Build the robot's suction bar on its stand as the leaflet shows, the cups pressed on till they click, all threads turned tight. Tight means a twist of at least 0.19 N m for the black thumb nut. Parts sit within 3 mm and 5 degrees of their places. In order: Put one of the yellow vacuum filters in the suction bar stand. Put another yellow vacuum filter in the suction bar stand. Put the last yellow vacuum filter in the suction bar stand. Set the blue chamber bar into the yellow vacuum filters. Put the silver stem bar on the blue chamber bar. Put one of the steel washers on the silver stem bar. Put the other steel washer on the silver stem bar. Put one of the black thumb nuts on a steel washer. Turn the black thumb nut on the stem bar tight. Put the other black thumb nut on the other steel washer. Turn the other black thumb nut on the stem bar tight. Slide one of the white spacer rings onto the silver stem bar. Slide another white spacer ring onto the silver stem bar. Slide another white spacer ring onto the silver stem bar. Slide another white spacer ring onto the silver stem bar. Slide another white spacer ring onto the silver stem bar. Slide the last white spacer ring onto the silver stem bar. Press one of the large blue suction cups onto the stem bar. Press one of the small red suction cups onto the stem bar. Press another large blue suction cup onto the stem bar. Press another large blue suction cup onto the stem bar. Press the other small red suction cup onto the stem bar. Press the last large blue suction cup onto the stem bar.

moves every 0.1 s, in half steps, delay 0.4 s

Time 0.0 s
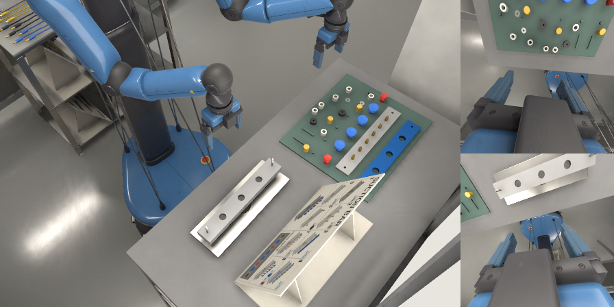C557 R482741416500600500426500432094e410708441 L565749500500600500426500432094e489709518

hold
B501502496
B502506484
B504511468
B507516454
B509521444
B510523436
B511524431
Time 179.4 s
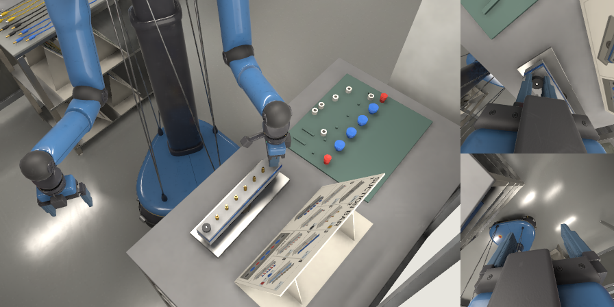C557 R373769372500600500405500470094e382733448 L519778418500600500502500400023e492735491

L497500504500604500500
L498500505500604500500
L498500505500604500500
L500500504500604500500
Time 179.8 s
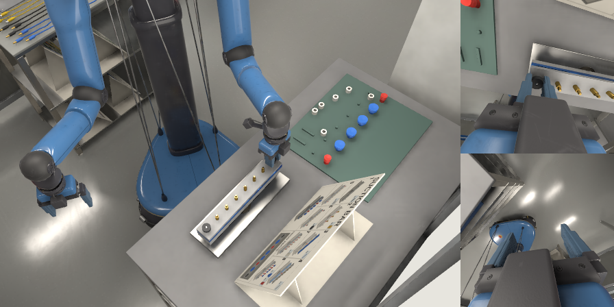C557 R373769372500600500405500470094e381733448 L519778418500600500430500429023e492735491

L500500504500606500500
L500500504500604500500
L500500504500604500500
L500500504500604500500
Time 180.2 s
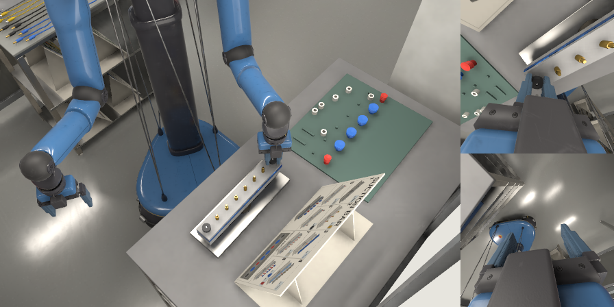C557 R373769372500600500405500470094e381733448 L519778418500600500400500510023e492735491

L500500504500604500500
L502500504500604500500
L502500504500602500500
L502500504500586500500
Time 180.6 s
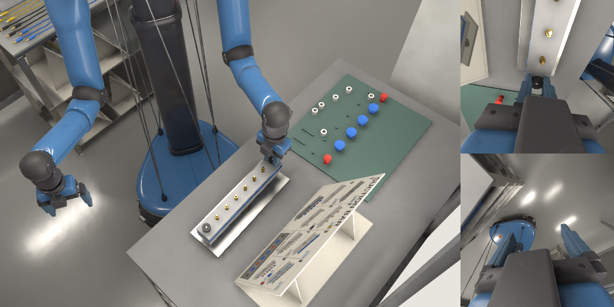C557 R373769372500600500405500470094e381733448 L518778418500600500430500571023e492735492

L502500504500570500500
L502500504500564500500
L501500502500558500500
L501500502500536500500
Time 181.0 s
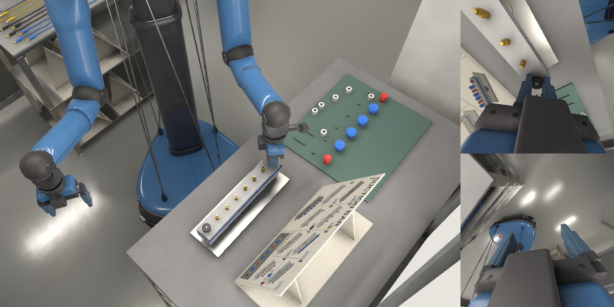C557 R373769372500600500405500470094e381733448 L518778418500600500508500600023e492735492

hold
hold
L501500502500504500515
hold
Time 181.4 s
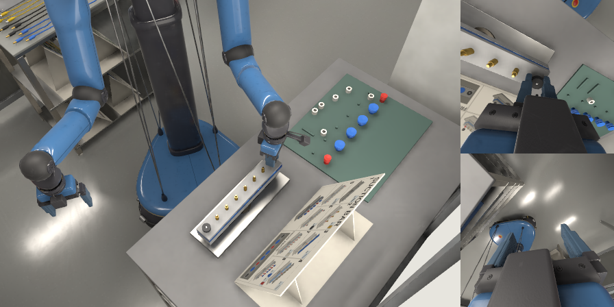C557 R373769372500600500405500470094e382733448 L519778418500600500546500589023e492735492

hold
L501500502
L501496502
L500484500
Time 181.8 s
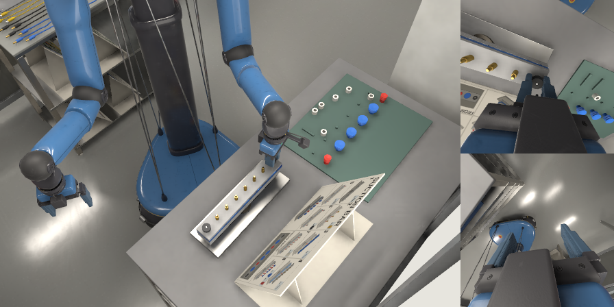C557 R373769372500600500405500470094e382733448 L519778418500600500550501586023e492735492

L501470502
L507466512499496498500
L516470525500490500494
L531480549500482500500
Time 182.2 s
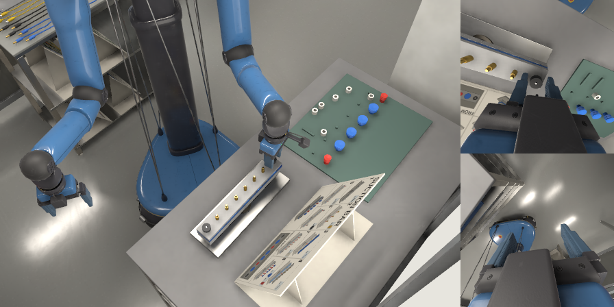C557 R373769372500600500405500470094e382733448 L519777418500600500551500586038e492735492

L545490569500476500500
L551496581500474500500
L554500587501472497500
L555500588501470497500
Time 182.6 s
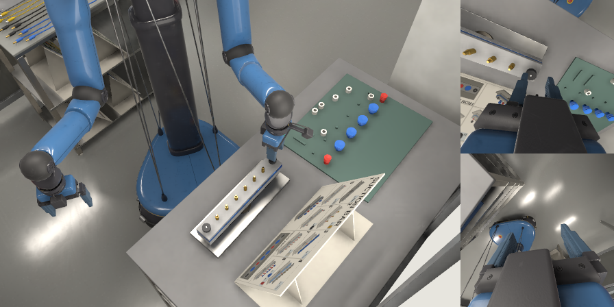C557 R373769372500600500405500470094e381733448 L522771424500600499545501589038e491735494

L555500588502472499500
L555500588502472499500
L557500587502470499500
L557502587502470499500
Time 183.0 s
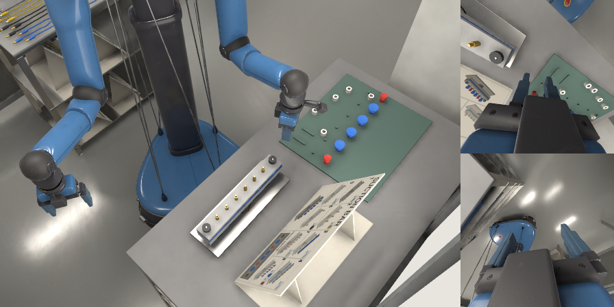C557 R373768372500600500405500470094e381733448 L533770440500600499528501596032e488736502

L556500586502472499500
L552500583502474499500
L548506576502474499500
L541524562503476501500
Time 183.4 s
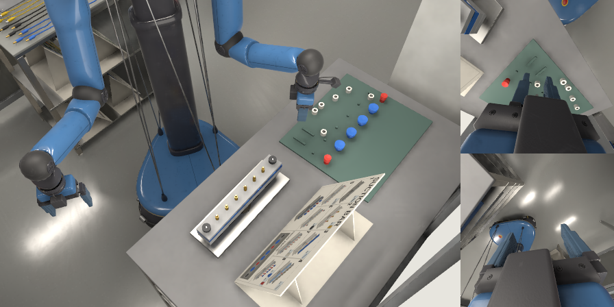C557 R373769372500600500405500470094e381733448 L545770459500600499506501600032e484736506

L530544547503480501500
L522562531502484499500
L512572518502488499500
L505558509
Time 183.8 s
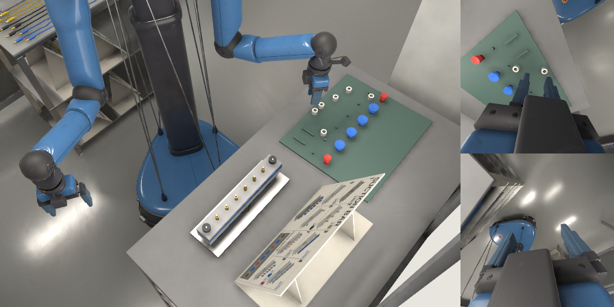C557 R373769372500600500405500470094e381733448 L556771477500600499486501599032e484736505

L502536504
L500516500
L500506500
hold
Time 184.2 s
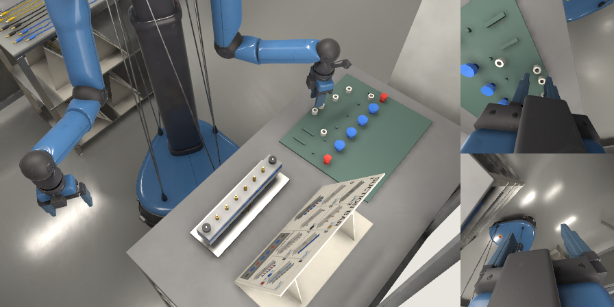C557 R373769372500600500405500470094e381733448 L560786483499600500475500597032e483736505

hold
L500510500
L500524500
L500534500
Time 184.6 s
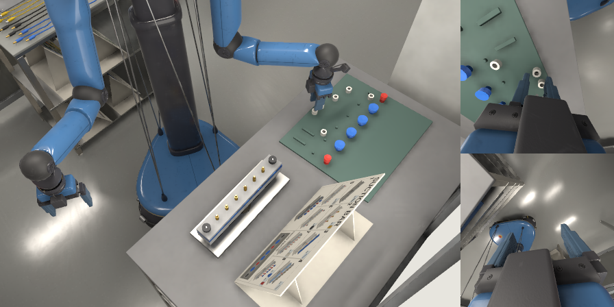C557 R373769372500600500405500470094e381733448 L560788483500600500475500597032e483736505

L500536500
L500532500499500498500
L500524500
L500512500
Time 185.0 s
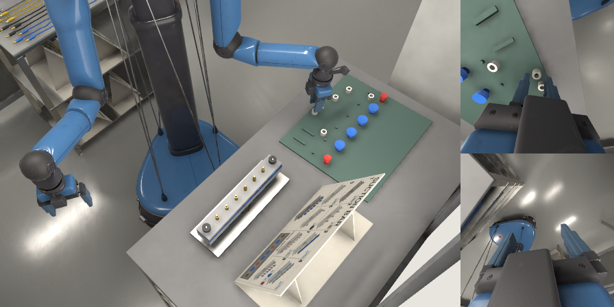C557 R373769372500600500405500470094e381733448 L560793483500600500475500597032e483736505

hold
hold
L500500500500500500483
hold
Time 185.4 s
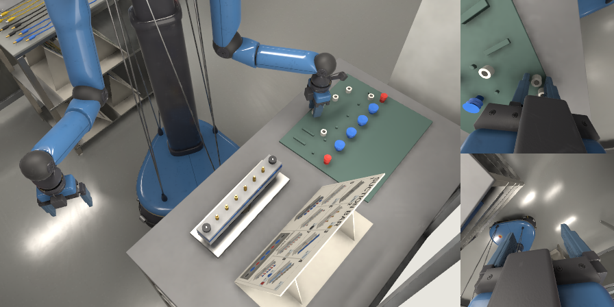C557 R373769372500600500405500470094e381733448 L560798483500600500475500597032e483736505

hold
hold
hold
hold
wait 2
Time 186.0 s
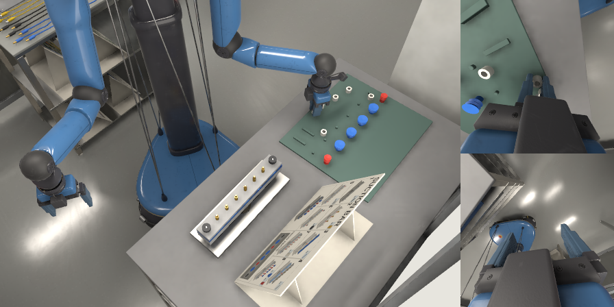C557 R373769372500600500405500470094e381733448 L560798483500600500475500597020e483736505

L500480500
L500458500
L493436492
L486418483
L474414464501496502500
L462422448501492502500
L452438433498490501500
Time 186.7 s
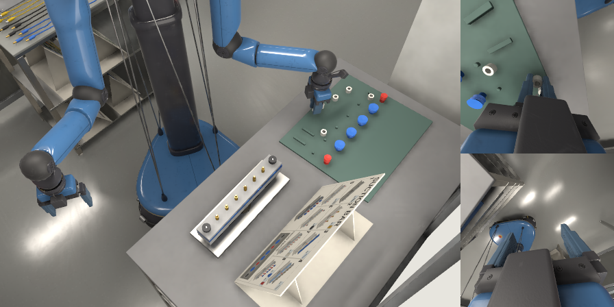C557 R373769372500600500405500470094e381733448 L560794483501600500475500597020e482736505

L444452423497488499500
L441466416496486497500
L439476413494486497500
L439484413493486499500
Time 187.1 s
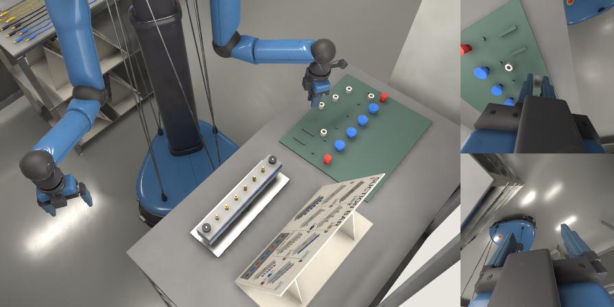C557 R373769372500600500405500470094e381733448 L553775474501600500471500596020e482736506

L438490411494486501500
L437496409496486502500
L435500410496486502500
L436500412497486504500
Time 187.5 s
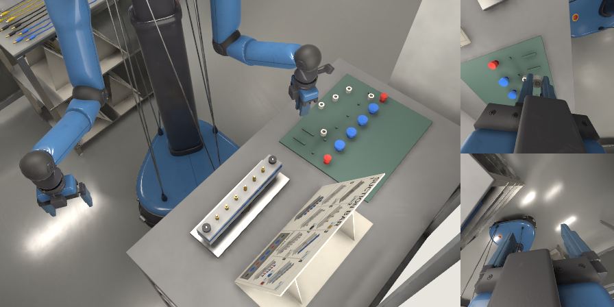C557 R373769372500600500405500470094e382733448 L542768458504600498463503593020e482736508

L436500412498486505500
L435500410500486504500
L436500412499486503500
L436500412502486504500
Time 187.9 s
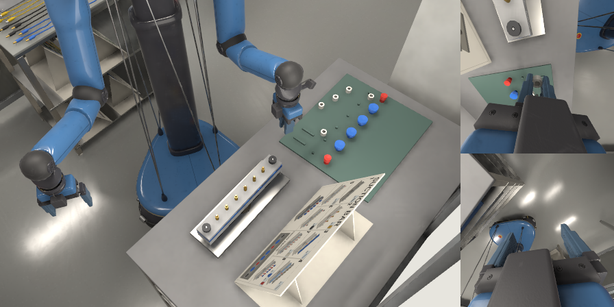C557 R373769372500600500405500470094e381733448 L528767438504600496453505588020e487736505

L434500413502486504500
L434500413504486503500
L436500412504486503500
L436498412503486501500
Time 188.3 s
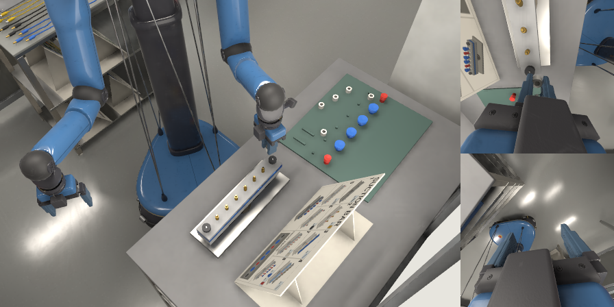C557 R373769372500600500405500470094e382733448 L512767417502600497443504582020e491735489

L436500412500486500500
L435500410498486501500
L436500412498486501500
L442502418498488501500
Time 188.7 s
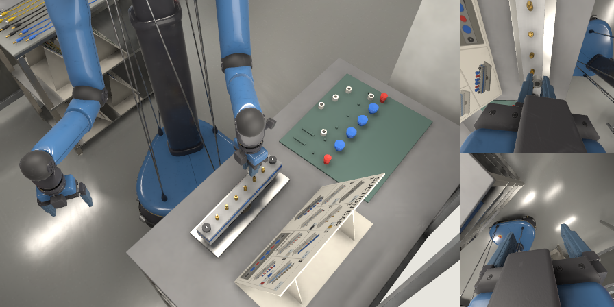C557 R373769372500600500405500470094e382733448 L500767401501600500436501577020e490732476

L446506427498488501500
L462512448498492501500
L479514470498496501500
L492510489
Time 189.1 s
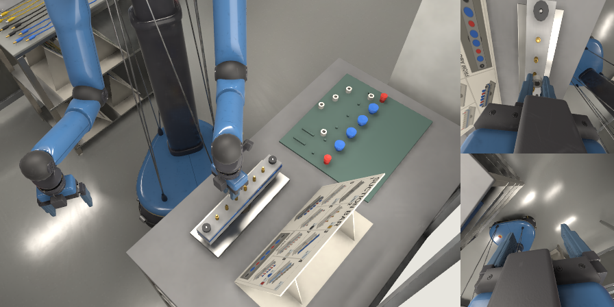C557 R373769372500600500405500470094e382733448 L484767379501600501427500569020e485722456

hold
hold
hold
hold
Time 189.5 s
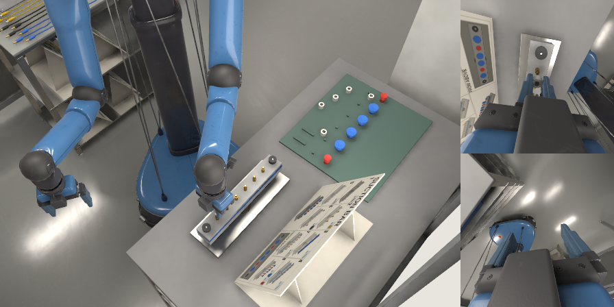C557 R373769372500600500405500470094e381733448 L477770369500600500424500565020e483718449

L500502500
L500506500
L498508501
L498508501
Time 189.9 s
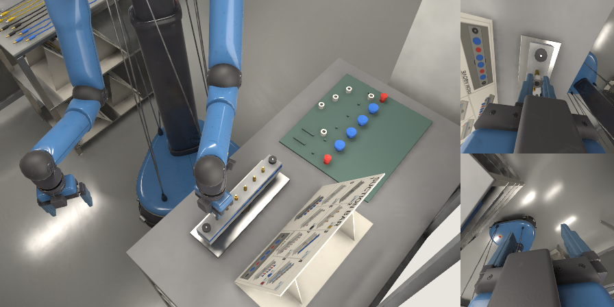C557 R373769372500600500405500470094e381733448 L477770369500600500424500565020e483718449

L500510500
L500510500
L500508500
L500510500
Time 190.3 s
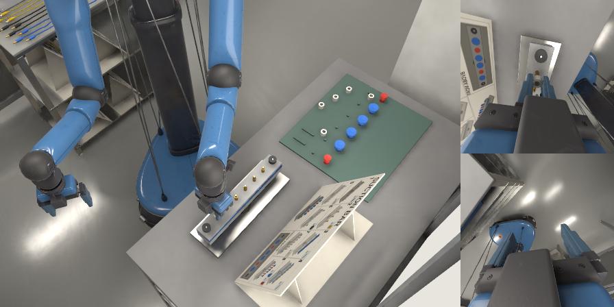C557 R373769372500600500405500470094e381733448 L477771369500600500424500565020e483718449

L500510500
L500508500
L500508500
L501510502
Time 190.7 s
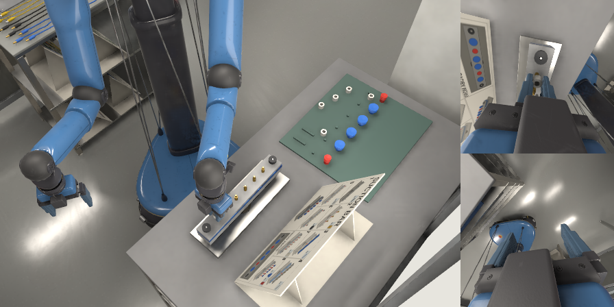C557 R373769372500600500405500470094e381733448 L477773369500600500424500565020e483718449

L501510502
L500510500
L500508500
L500508500
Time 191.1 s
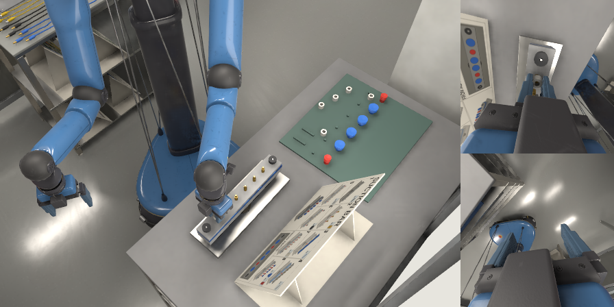C557 R373769372500600500405500470094e381733448 L477775369500600500424500565020e483718449

L500510500
L500510500
L500510500
L501514502
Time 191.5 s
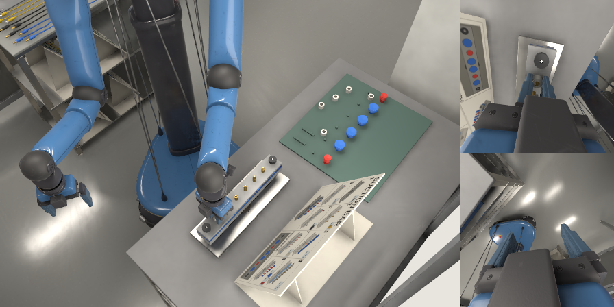C557 R373769372500600500405500470094e381733448 L477778369500600500424500565020e483718449

L500500500
hold
hold
hold
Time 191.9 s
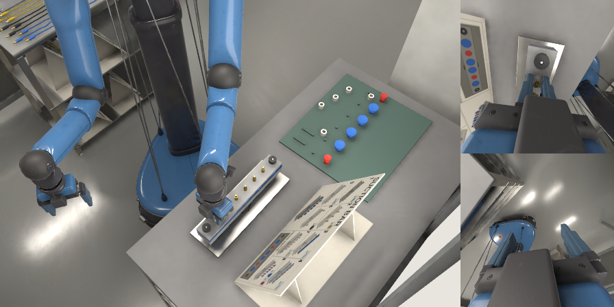C557 R373768373500600500405500470094e382733448 L477779369500600500424501565020e483717449

hold
hold
L500500500500500500513
L500500500
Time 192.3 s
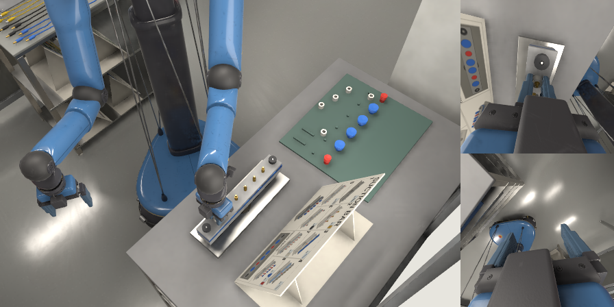C557 R373769372500600500405500470094e382733448 L477779369500600500424500565020e483718449

hold
hold
L501496502
L501484502
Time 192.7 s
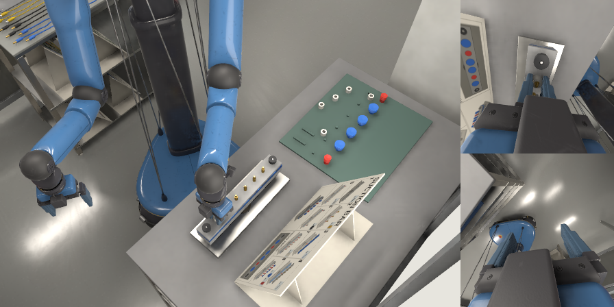C557 R373769372500600500405500470094e381733448 L477779369500600500424500565020e483718449

L502472504
L513472516
L531478531502498499500
L550482550
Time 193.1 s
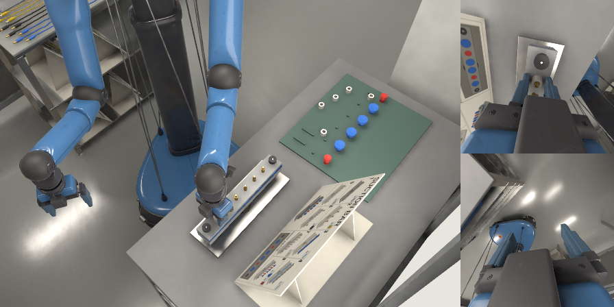C557 R373769372500600500405500470094e381733448 L477778369500600500424500565033e483718449

L563486566500496500500
L570492574
L575494575500496500500
L575496575500494500500
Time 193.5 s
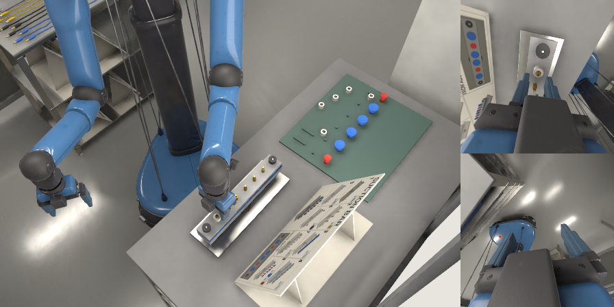C557 R373769372500600500405500470094e381733448 L480773373500600500424500564033e484720453

L573498576
L573500576502496499500
L575500575502496499500
L574500578502496499500
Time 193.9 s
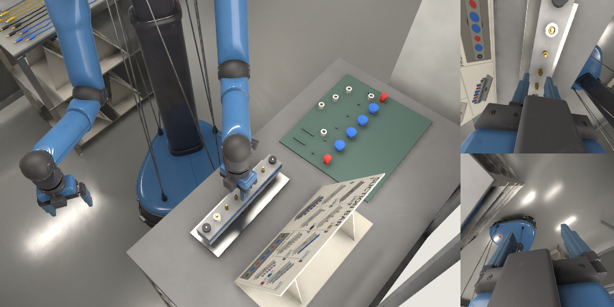C557 R373768372500600500405500470094e381733448 L495771388500600499422500562033e490728466

L574500578502496499500
L573502576502496499500
L575502575502496499500
L575502575502496499500
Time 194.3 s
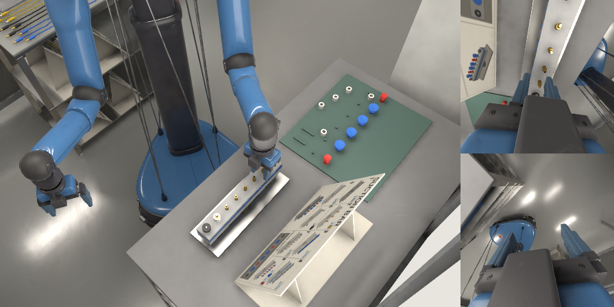C557 R373769372500600500405500470094e381733448 L514770407500600500420500559033e493733483

L575502575500496500500
L575504575500494500500
L575508575
L575514575502496499500
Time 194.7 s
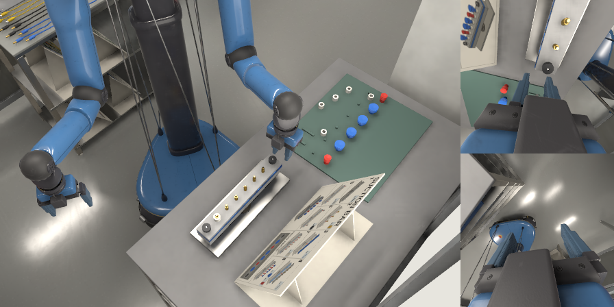C557 R373769372500600500405500470094e381733448 L530770423500600500418500557033e494735492

L574520573501496497500
L572528573501496497500
L567538568502496499500
L556552556502496499500
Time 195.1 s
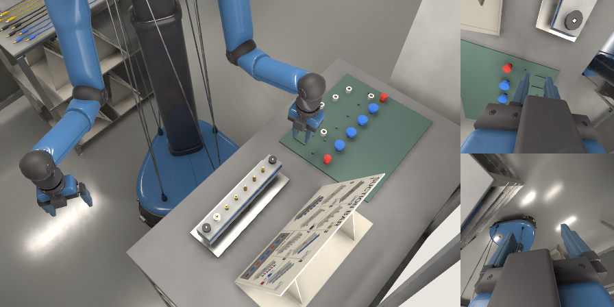C557 R373769372500600500405500470094e381733448 L546772440499600500416500554033e494735496

L543558541
L523550522
L510534506
L503516501
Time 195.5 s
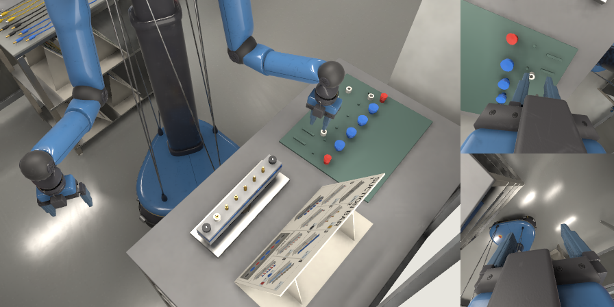C557 R373769372500600500405500470094e381733448 L559777454499600500414500552033e495735498

hold
hold
L500502500
L500512500500494500500
